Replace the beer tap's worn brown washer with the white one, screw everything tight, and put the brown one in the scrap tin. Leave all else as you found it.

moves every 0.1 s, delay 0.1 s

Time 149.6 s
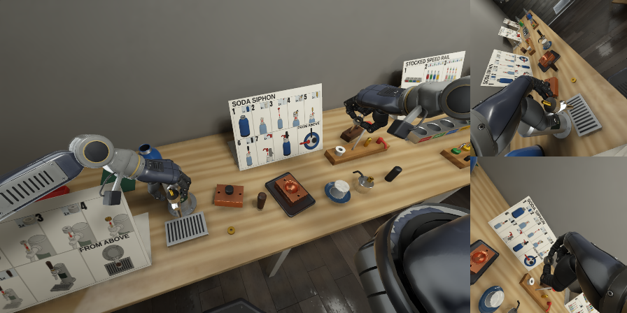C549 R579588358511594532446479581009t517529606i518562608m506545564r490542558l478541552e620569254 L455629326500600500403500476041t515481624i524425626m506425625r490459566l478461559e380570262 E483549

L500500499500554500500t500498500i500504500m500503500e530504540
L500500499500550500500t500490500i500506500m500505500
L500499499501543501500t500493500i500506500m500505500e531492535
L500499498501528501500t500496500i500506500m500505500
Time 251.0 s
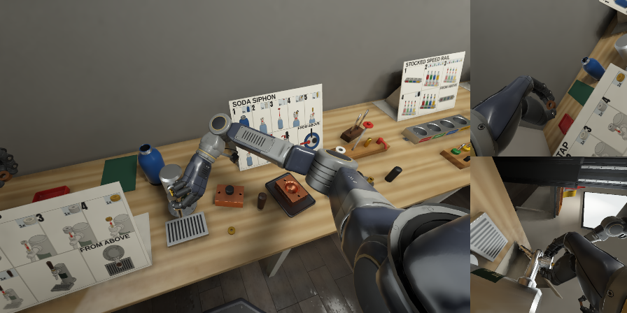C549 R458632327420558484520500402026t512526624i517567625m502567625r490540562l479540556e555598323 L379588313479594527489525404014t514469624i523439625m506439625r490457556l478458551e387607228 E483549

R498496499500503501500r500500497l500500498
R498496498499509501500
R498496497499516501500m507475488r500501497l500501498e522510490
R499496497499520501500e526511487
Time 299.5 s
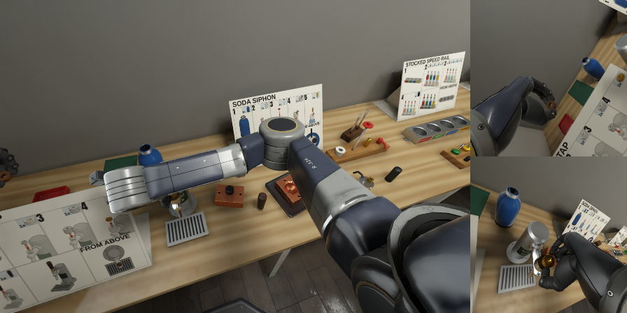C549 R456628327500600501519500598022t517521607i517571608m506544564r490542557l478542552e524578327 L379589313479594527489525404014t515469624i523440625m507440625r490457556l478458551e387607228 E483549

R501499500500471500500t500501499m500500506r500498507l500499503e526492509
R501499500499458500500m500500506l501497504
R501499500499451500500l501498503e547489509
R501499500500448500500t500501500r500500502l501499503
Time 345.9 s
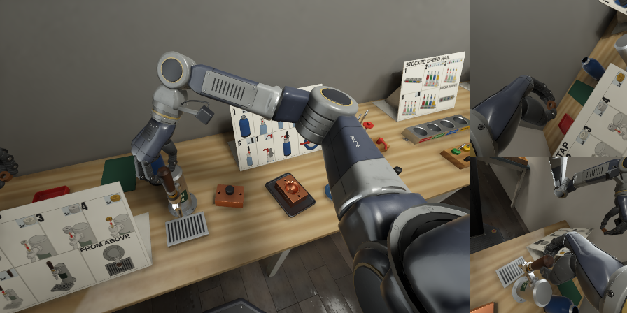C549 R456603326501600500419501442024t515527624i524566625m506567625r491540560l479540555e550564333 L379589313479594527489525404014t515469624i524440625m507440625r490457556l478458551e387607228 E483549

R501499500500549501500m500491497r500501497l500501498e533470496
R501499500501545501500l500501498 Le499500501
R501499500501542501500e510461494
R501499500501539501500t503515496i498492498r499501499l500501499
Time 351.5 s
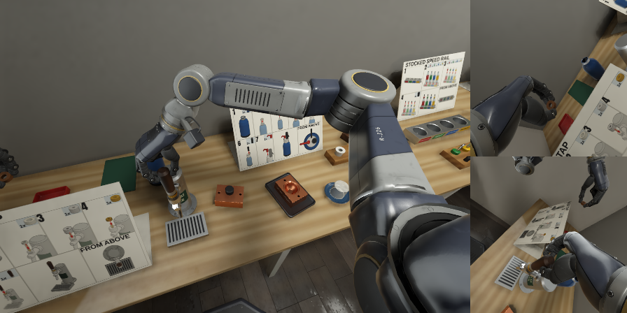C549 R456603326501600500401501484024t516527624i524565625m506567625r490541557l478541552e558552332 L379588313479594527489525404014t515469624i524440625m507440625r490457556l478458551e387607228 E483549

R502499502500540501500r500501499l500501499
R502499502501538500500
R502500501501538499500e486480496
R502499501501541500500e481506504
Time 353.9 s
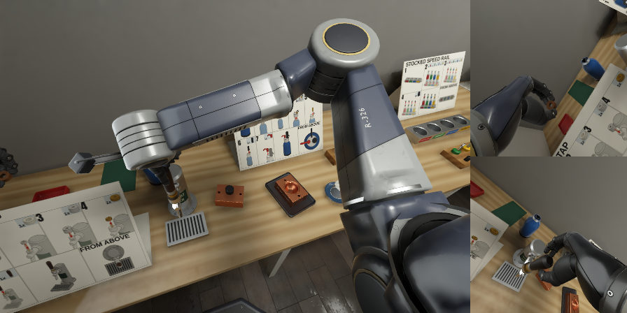C549 R456603326501600500447501585038t515520625i524573625m506573625r490540563l478539559e543538329 L379588313479594527489525404014t515469625i524440625m506440626r490457556l478458551e387607228 E483549

R501499499499453501500r500500502e542509501
R501499499500457501500r500500502
R501499499500459501500
R500499499499460501500
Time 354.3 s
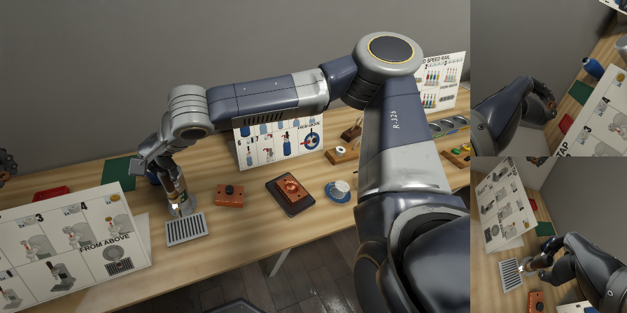C549 R456603326501600500409501541038t515520625i524573625m507573625r490540565l479539559e556541330 L379588313479594527489525404014t515469625i524440625m506440626r490457556l478458551e387607228 E483549

R501500500499460501500e507530504
R502500500500460500500e496527504
R501499499500459500500e488525504
R500500498500455500500
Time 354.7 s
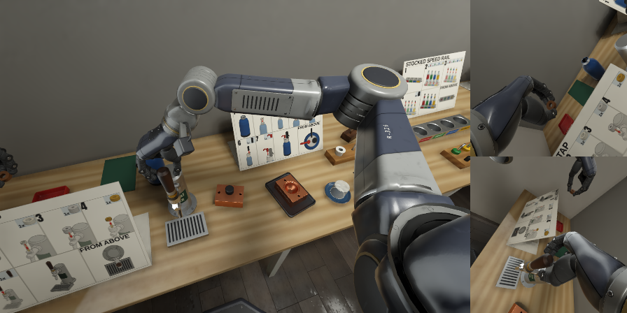C549 R456602326501600500403501475038t515520625i524573625m507573625r490540566l479539559e557556332 L379588313479594527489525404014t515469625i524440625m506440626r490457556l478458551e386607228 E483549

R501500499500449500500e463521504
R501500499500445500500 Lt500490497
R501499499500445501500t500502500m500499500e447503498
R501500499500450500500t500506500i499495500m500495500
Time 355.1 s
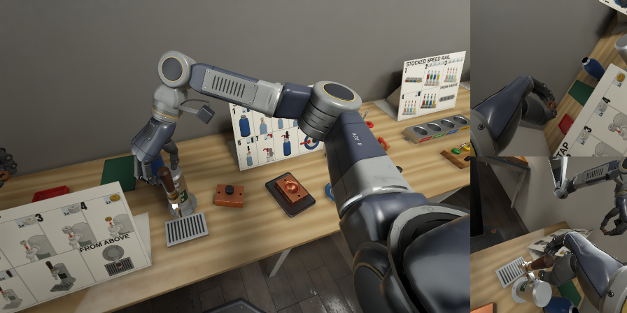C549 R456603326500600500450499413038t515520625i524573625m507573625r490540566l479539559e539563332 L379588313479594527489525404014t515469624i524440625m506440626r490457556l478458551e387607228 E483549

R501499499500459500500
R502499499501473499500t500505500i500495500m500495500
R502499499501488499500t500505500i500495500m500495500
Rt499500500i500495500m500495500
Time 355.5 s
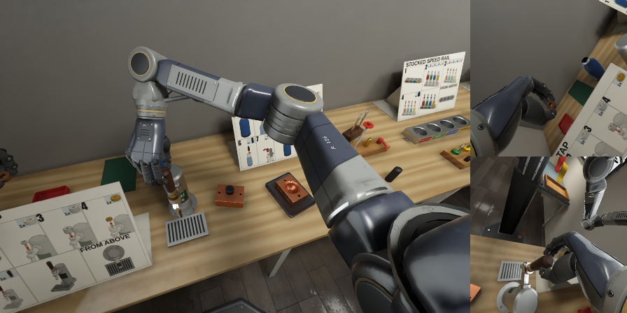C549 R456603326500600499490499400027t516525625i524567625m507567626r490540566l479539559e526562330 L379589313479594527489525404014t515469624i524440625m506440626r490457556l478458551e387607228 E483549

Rt500505499i500499500m500498499
R502500500501508500500t500513497i499497499m499496498r500500498l500500498e509498502
R502500500501522500500t501519495i499494498m499493497r500500497
R502500500500536500500t502518495l501500497
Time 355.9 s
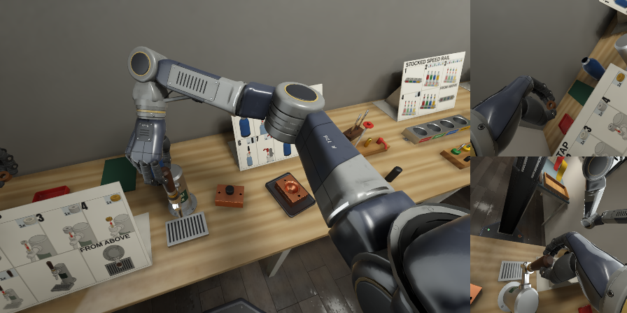C549 R456603326500600500475500403025t515527624i524566625m506567625r490540564l479539558e531562331 L379589313479594527489525404014t515469624i524440625m506440626r490457556l478458551e387607228 E483549

R502500500500547500500t502518495i499491498m500490497r500500497e549504506
R502500499501554500500r500500497l501501497
R502500499501556500500e550491500
R501499500500551501500m500490496r500500497l500500498e539477497
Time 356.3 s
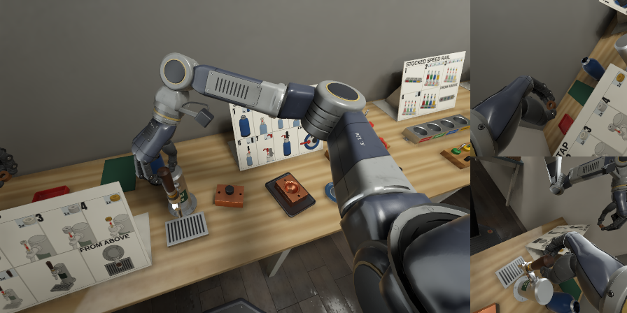C549 R456603326501600500415501448024t515528624i524566626m506567626r491540561l479540555e551561333 L379588313479594527489525404014t515469624i524440625m506440626r490457556l478458551e387607228 E483549

R501500500500545501500t503517495l500500498e527466495
R502500500501542501500r499501497l500500498
R502500500501540500500e506458492
R501500500500538500500i498491497l500501499
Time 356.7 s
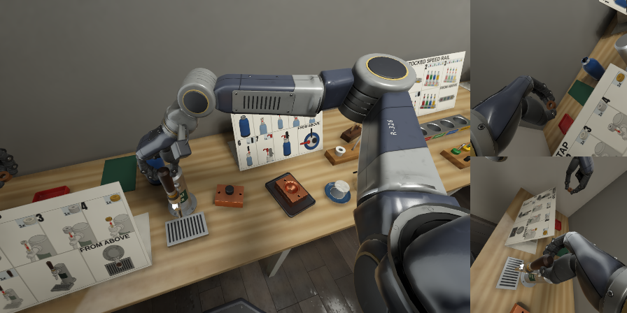C549 R456603326500600500400500509024t516528624i524566626m506566625r490541558l479540553e559545330 L379589313479594527489525404014t515469624i524440625m506440626r490457556l478458551e387607228 E483549

R502500500500537500500e489472494
R502500500500540500500t501518495r500501499l500501499e482493500
R501499500500544500500t501516496i499492498m499492497l500501499
R501499500501547500500t501517495i498491498m499491497r500501499
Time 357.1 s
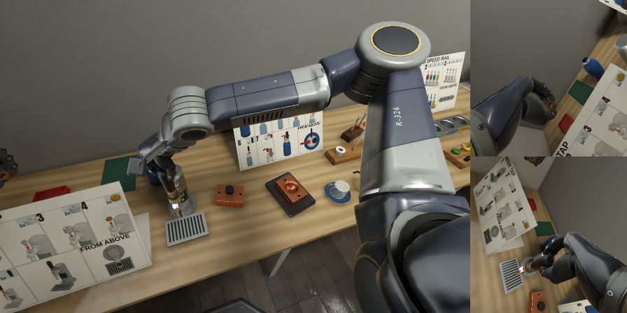C549 R456603326501600499423501564024t516527624i524566625m506566625r490542557l478541551e552537329 L379588313479594527489525404014t515469624i524440625m506440626r490457556l478458551e387607228 E483549

R501499500501551500500t501518495r500501499
R501499500501554500500e446493493
R502499501501556500500
R502499501501552500500e450503489
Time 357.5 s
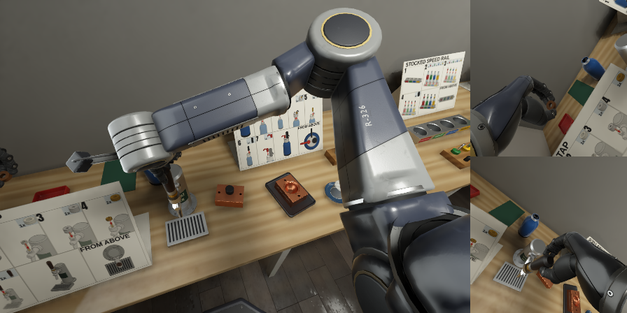C549 R456603326500600500481500598024t516527625i523566625m505565625r490542556l478542551e536534327 L379588313479594527489525404014t515469624i524440625m506440626r490457556l478458551e387607229 E483549

R502499500500543500500
R502499500500530500500t501511498i500496499m500496499
R503499500500515500500t501501500i500499500m500499500
Rt501499500i500502500m500501500
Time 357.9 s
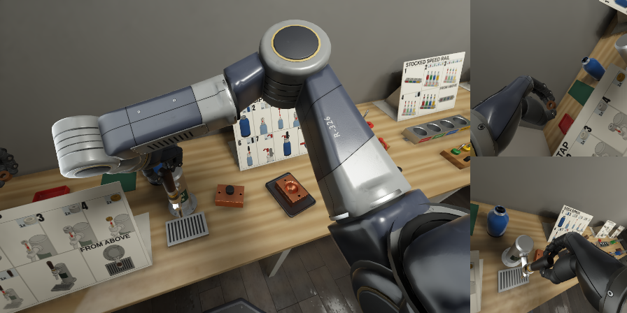C549 R456603326500600500535500594025t515526625i524566625m505566626r490542556l478542551e520536324 L379589314479594527489525404014t514469624i524440625m506440626r489457556l478458551e387607229 E483549

Rt501498500i500503500m500503500
Rt500498500i500504500m500504500
Rt500495499i500506500m500507500r500499502l500499501
Rr500499504l501498503
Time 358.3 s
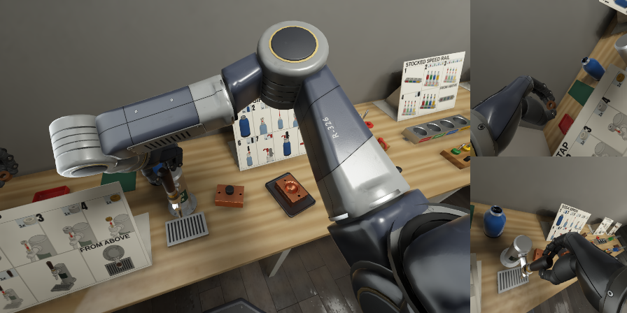C549 R456603326500600500537500593032t516522625i524569626m505569626r490542556l478542551e519536323 L379588313479594527489525404014t514469624i524440625m506440626r490457556l478458551e387607228 E483549

Rt499498500m501503500l501498505
R501500499r500499506
R501500498
Rt500501500r500499505l500500502
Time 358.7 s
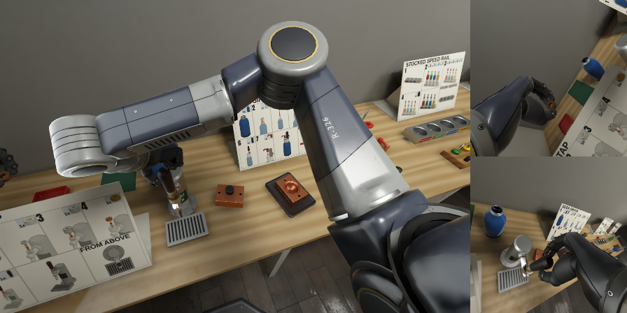C549 R456603326500600500537500593039t515519625i524573626m506573626r490541562l479539556e519536323 L379588313479594527489525404014t515469624i524440625m506440626r490457556l478458551e387607228 E483549

R501500499r500500502
Rr500500502l500500502
Rl500500502
R501499499500499500500
R502499499500488500500e509494501
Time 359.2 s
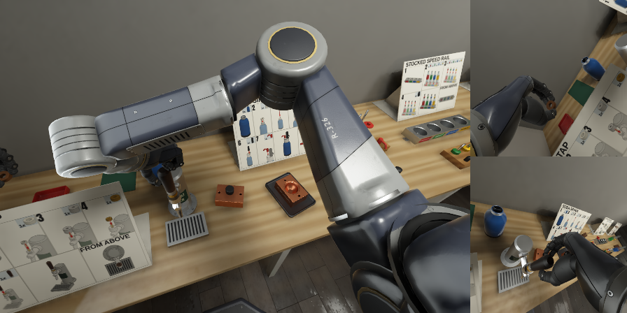C549 R456603326500600500537500593038t515520625i524573626m506573626r490540566l478539559e519537323 L379588313479594527489525404014t515469624i524440625m506440626r490457556l478458551e387607228 E483549

R502499499500473500500
R502500499500459500500 Lt502490497m500504498
R502500500499450500500e548509516
R502499500499446500500
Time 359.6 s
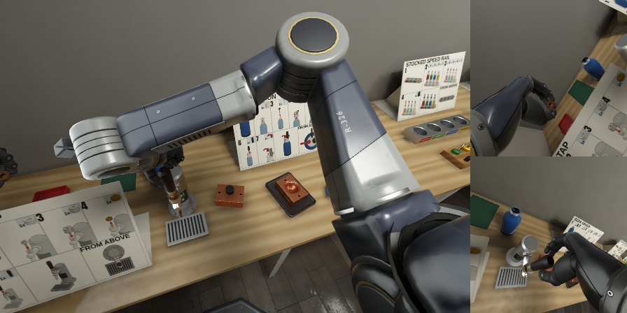C549 R456603326501600500500500600038t515520625i524573626m506573626r490540566l478539559e528534326 L379588313479594527489525404014t515469624i524440625m506440626r489457556l478458551e387607229 E483549

R502499499500446501500e556514510
R501499499500450501500
R501499499500454501500e540519503
R500500499499457501500
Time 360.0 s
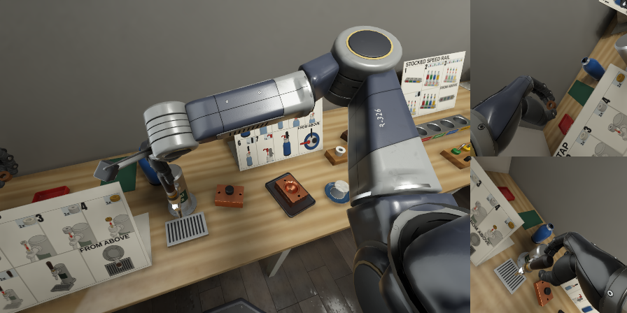C549 R456603326501600500429501571038t515520625i524573626m506573626r490540566l478539559e549541330 L379588313479594527489525404014t515469624i524440625m506440625r490457556l478458551e387607228 E483549

R500499499499459501500
R501499500499460501500e514529503
R502500500499460500500e503528503
R501500500500460500500e495525503
